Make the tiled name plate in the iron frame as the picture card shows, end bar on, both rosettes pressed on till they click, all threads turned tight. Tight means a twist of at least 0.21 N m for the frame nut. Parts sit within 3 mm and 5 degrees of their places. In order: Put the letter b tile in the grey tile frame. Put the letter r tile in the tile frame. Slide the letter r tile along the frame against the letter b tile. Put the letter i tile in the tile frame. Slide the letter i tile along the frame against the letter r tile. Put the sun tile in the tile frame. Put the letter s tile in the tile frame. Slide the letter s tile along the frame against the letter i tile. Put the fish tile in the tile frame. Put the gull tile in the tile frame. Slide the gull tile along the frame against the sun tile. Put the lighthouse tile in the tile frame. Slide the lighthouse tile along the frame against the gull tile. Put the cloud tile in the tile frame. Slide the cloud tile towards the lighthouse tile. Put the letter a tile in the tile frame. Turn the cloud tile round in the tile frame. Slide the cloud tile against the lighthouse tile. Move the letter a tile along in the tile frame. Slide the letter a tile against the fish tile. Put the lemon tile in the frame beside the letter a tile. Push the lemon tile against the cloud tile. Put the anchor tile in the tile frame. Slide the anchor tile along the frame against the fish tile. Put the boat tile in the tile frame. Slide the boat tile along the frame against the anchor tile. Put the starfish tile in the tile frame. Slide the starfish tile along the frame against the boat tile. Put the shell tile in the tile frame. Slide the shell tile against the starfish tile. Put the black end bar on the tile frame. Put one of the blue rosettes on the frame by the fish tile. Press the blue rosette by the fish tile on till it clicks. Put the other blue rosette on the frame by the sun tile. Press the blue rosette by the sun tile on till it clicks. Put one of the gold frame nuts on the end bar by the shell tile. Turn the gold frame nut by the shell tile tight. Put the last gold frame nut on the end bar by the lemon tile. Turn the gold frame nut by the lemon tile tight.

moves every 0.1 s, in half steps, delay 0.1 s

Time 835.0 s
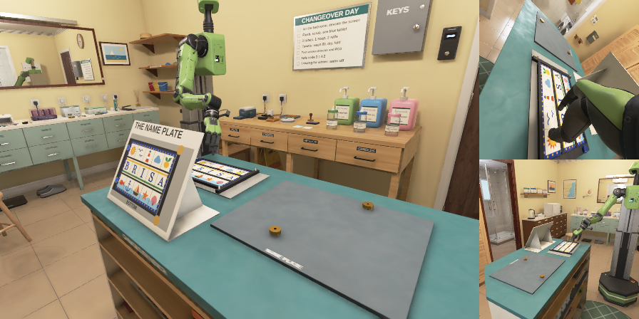C519 R470576502477597491530498405026t515518625i515575626m506543574r490540566e426525587

hold
hold
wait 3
B504500500
B510500500
B518500500
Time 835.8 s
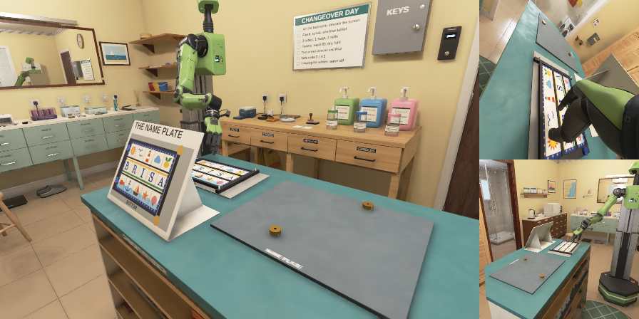C519 R470576502477597490530498405026t515518624i515575626m506543574r490540566e427526587

B526500500
B534500500
B540500500
B547500500
B554500502
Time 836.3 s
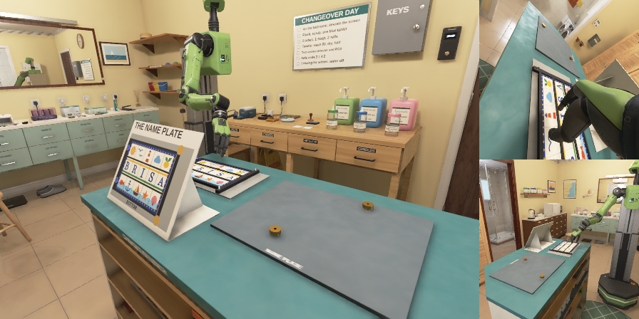C519 R480576493477597490530498405026t515519624i515575626m506543574r490540566e437526578

B559500500
B563500500
B568500500
B570500499
B572500499
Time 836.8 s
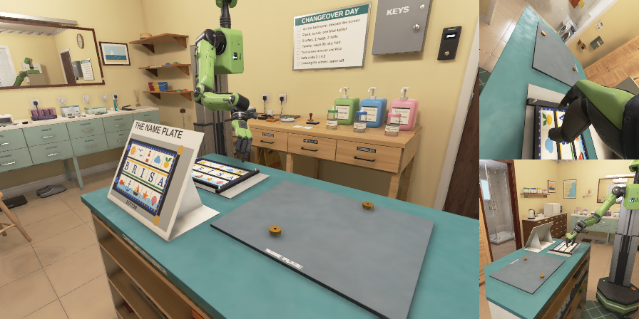C519 R503575472477597491531498405026t515519625i515575626m506543574r490540566e464524556

B574500499
B576500500
B577500501
B575500500
B574500499
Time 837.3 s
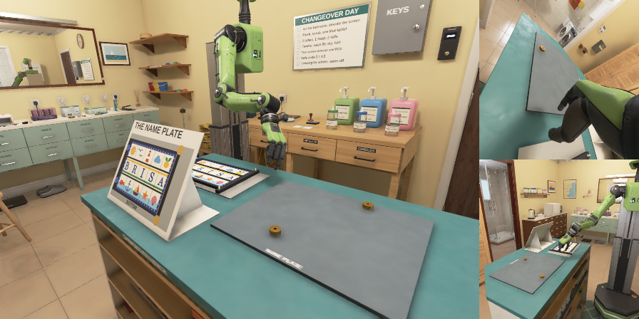C519 R527575450478597491530498405026t515519625i515575626m506543574r490540566e492524530

B573500497
B568500499
B567500501
B560500500
B554500500
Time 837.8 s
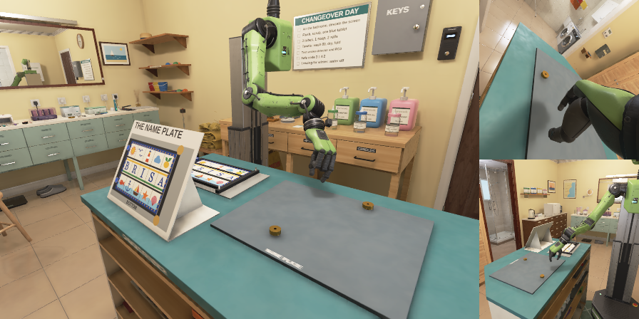C519 R562577422476597491530499405026t515519625i515575626m506543574r490540566e517525508

B547500500
B541500499
B535500500
B528500500
B521500500
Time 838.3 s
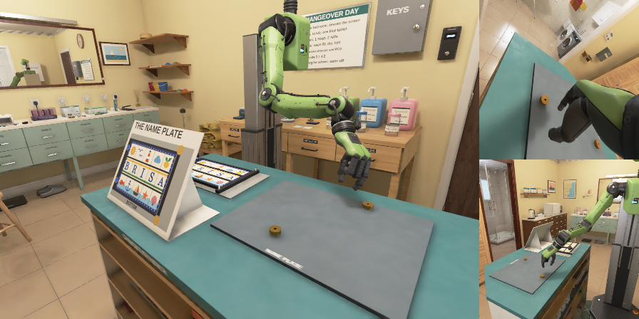C519 R578576407477597491530498405026t515519625i515575626m506543574r490540566e534526492

B513500499
hold
hold
hold
hold
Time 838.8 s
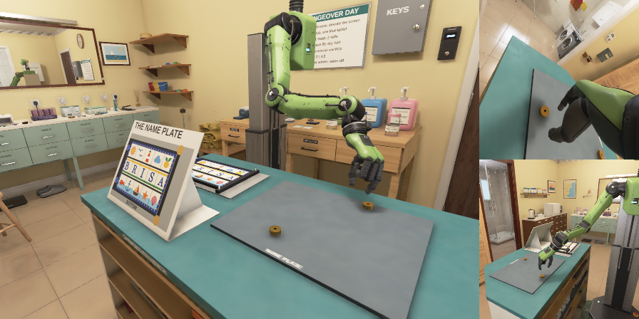C519 R582576403477597491530498405026t515519625i515575626m506543574r490540566e539526488

hold
hold
hold
hold
hold
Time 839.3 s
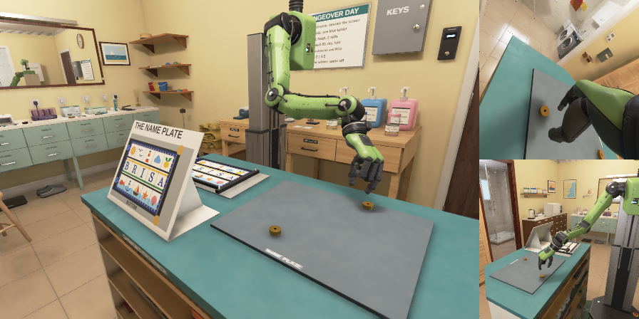C519 R582576403477597491530498405026t515519625i515575626m506543574r490540566e539526488

hold
hold
R510512492500498500500
R517522484502496500500
R524532477504494501500
R529536476502492500500
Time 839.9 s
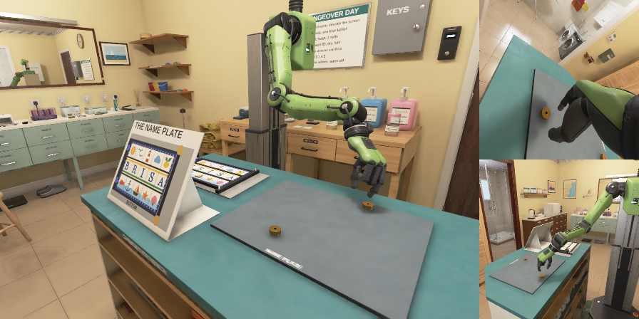C519 R583578401477597491532499405026t515519625i515575626m506543574r490540566e541525487

R520532485502494499500
R510526494
R504520501
R502516500
R502510500
